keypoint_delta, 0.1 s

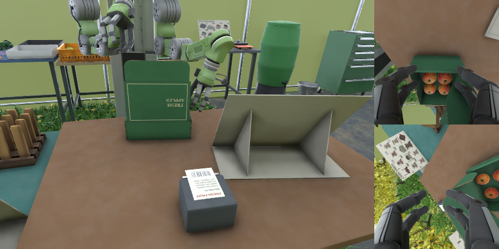R -235 136 838, -7 73 -68, 43 63 64, 37, tips 18 -28 147, 18 26 146, -18 26 146, -18 -26 146. L 44 362 908, -34 94 -3, 9 0 -100, 78, tips 19 47 146, 18 -47 147, -18 -47 147, -18 48 147. Base. Camera 486, 2 45 89, 100 -3 0

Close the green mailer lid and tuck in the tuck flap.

R529500502513488489502499497t500499500i500502500m500502500r500498500 L500500500500500496499500505t500500500i500500500m500500500r500500500 B500500500
